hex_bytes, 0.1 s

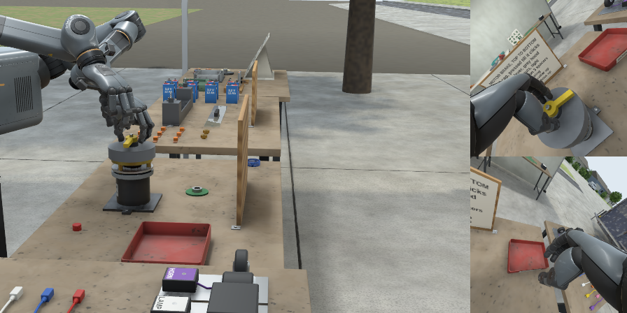R -267 299 1359, 1 100 0, 77 0 -64, 33, tips 17 22 123, 26 71 125, 6 72 125, -13 41 67. L -279 397 1616, 3 100 0, -98 3 21, 44, tips 16 -17 124, 26 -77 125, 6 -77 125, -13 -40 66. Base. Camera 591, 0 27 96, 100 -1 0

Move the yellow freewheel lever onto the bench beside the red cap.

800800800800800800A8A800800800800800800800800800800800800800800800800800800AB28007F38007FA80D800800810800800800800800800800
